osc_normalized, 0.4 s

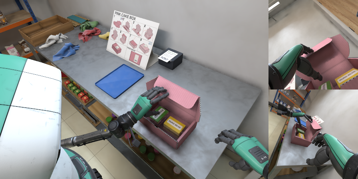R 479 -260 950, 16 40 -90, 36 83 43, 62, tips 15 8 124, 21 85 125, 4 86 126, -12 86 121, -28 88 110. L 513 33 941, 90 -20 -38, -37 9 -92, 96, tips 15 11 123, 21 -98 126, 4 -105 125, -13 -105 122, -28 -103 103. Base. Camera 136 -258 1510, 45 55 -71, 70 -70 -10

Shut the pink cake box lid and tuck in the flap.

[0.000, 0.000, 0.000, 0.000, 0.000, 0.000, -0.31, 0.000, 0.000, 0.000, 0.000, 0.000, 0.000, 0.000, 0.000, 0.000, 0.000, 0.000, 0.000, 0.000, 0.000, 0.000, -0.068, 0.023, 0.371, 0.094, 0.326, -0.146, -0.69, 0.001, -0.058, 0.002, -0.004, -0.008, 0.001, 0.000, 0.021, -0.001, 0.000, 0.032, 0.000, 0.000, 0.002, 0.004, 0.000, 0.000, 0.000]
